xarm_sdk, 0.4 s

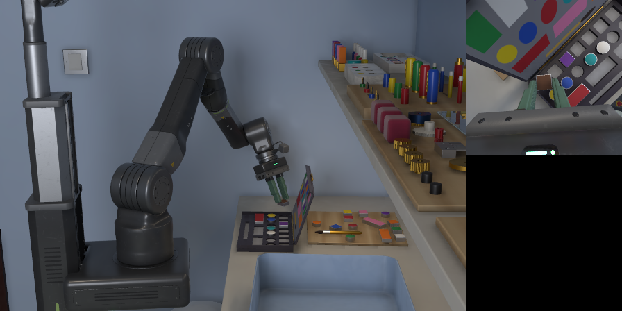R 466 389 77, 29 -30 -91, -75 -67 -2, 27. Base. Camera 182 -1568 731, 7 97 -25, 100 -7 -2
arm.set_servo_cartesian([465.8, 389.0, 77.1, -178.9, -24.4, -48.7])
arm.set_gripper_position(207)
base.move(0.0, 0.0, 0.0)

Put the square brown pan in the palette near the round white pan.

arm.set_servo_cartesian([453.1, 310.3, 68.3, -179.0, -24.4, -31.9])
arm.set_gripper_position(0)
base.move(-0.2, 0.1, 0.0)
